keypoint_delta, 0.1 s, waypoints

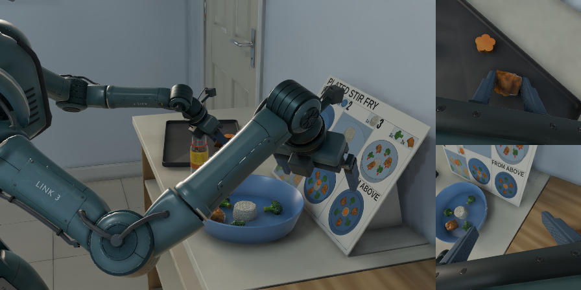R 177 391 852, 33 76 55, 85 1 -53, 110. L 14 588 1510, 54 76 36, 57 -1 -82, 43. Base. Camera 611, 0 37 93, 100 -1 0

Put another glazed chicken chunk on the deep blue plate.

R499500500501500500501500501 L499482500498500506506500494 B500500500
